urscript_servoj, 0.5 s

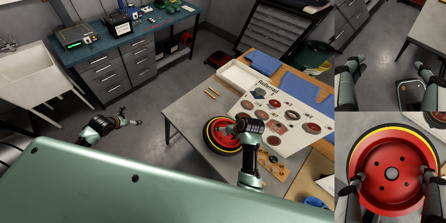R joints -3 6 109 7 -90 92, 458 -260 114, 27 2 -96, 1 -100 -2, 122, tips 0 -66 148, 12 72 147, -12 72 147. L joints -31 35 127 21 -53 103, 403 300 151, 60 -11 -79, -18 -98 0, 107, tips 0 63 145, 12 -61 147, -12 -62 147. Torso joints 931. Base. Camera 118 16 797, 50 12 -86, 23 -97 0
servoj([-0.0553, 0.1100, 1.9105, 0.1233, -1.5790, 1.6043]) # right
rq_move(9) # right
set_thumb([0.000, -0.066, 0.148]) # right
set_index([0.012, 0.072, 0.147]) # right
set_middle([-0.012, 0.072, 0.147]) # right
servoj([-0.5494, 0.6069, 2.2190, 0.3751, -0.9260, 1.7903]) # left
rq_move(38) # left
set_thumb([0.000, 0.063, 0.145]) # left
set_index([0.012, -0.061, 0.147]) # left
set_middle([-0.012, -0.062, 0.147]) # left
set_torso([0.931])
set_base([0.000, 0.000, 0.0000])

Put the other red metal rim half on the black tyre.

servoj([-0.0668, 0.1041, 1.8633, 0.1166, -1.5136, 1.5961]) # right
rq_move(0) # right
set_thumb([0.000, -0.092, 0.136]) # right
set_index([0.012, 0.089, 0.139]) # right
set_middle([-0.012, 0.089, 0.138]) # right
servoj([-0.5485, 0.6065, 2.2178, 0.3759, -0.9261, 1.7893]) # left
rq_move(39) # left
set_middle([-0.012, -0.062, 0.146]) # left
set_base([0.000, 0.000, 0.0001])
